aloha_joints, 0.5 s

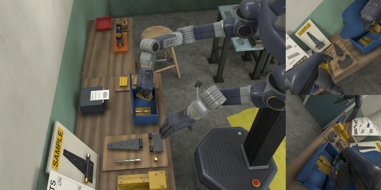R joints 21 67 -60 73 77 -74 -54, 574 -17 90, 26 0 -97, 0 100 0, 0, tips 17 36 107, 19 53 108, 7 46 63, -10 42 56, -22 42 51. L joints -33 56 48 120 -33 -116 -41, 455 234 156, 0 0 -100, -100 0 0, 96, tips 15 12 123, 21 -106 124, 4 -106 125, -13 -107 122, -28 -104 102. Torso joints 544. Base. Camera 574 840 1102, 1 -65 -76, -100 5 -5
[-0.572, 0.969, 0.846, 2.091, -0.581, -2.018, -0.718, 1.00, 0.015, 0.012, 0.123, 0.021, -0.106, 0.124, 0.004, -0.106, 0.125, -0.013, -0.107, 0.122, -0.028, -0.104, 0.102, 0.368, 1.173, -1.054, 1.276, 1.347, -1.299, -0.943, 0.00, 0.017, 0.036, 0.107, 0.019, 0.053, 0.108, 0.007, 0.046, 0.063, -0.010, 0.042, 0.056, -0.022, 0.042, 0.051, 0.544, 0.000, 0.000, 0.000]

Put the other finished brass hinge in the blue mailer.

[-0.572, 0.969, 0.846, 2.090, -0.581, -2.018, -0.717, 1.00, 0.015, 0.012, 0.123, 0.021, -0.106, 0.124, 0.004, -0.106, 0.125, -0.013, -0.107, 0.122, -0.028, -0.104, 0.102, 0.366, 1.118, -1.069, 1.245, 1.319, -1.255, -0.990, 0.01, 0.018, 0.043, 0.103, 0.020, 0.047, 0.105, 0.007, 0.045, 0.063, -0.011, 0.042, 0.056, -0.021, 0.042, 0.051, 0.544, 0.000, 0.000, 0.000]
